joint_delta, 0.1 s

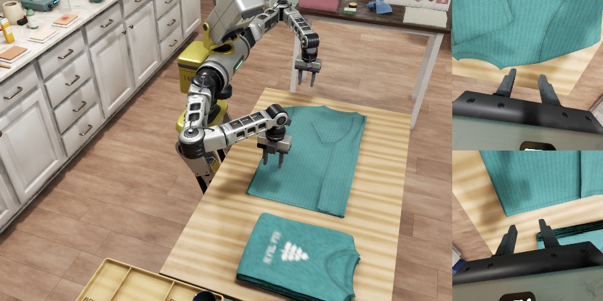R joints 82 75 -75 120 -88 97 -45, 361 -316 972, 0 0 -100, 100 1 0, 44. L joints 114 74 -114 128 -86 85 -37, 335 289 953, 0 0 -100, -100 -1 0, 45. Torso joints 401. Base. Camera 657 -1497 2048, -29 71 -64, 93 37 -1

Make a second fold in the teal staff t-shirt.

R501501500502501500500500 L501501500501501501500500 B497500500
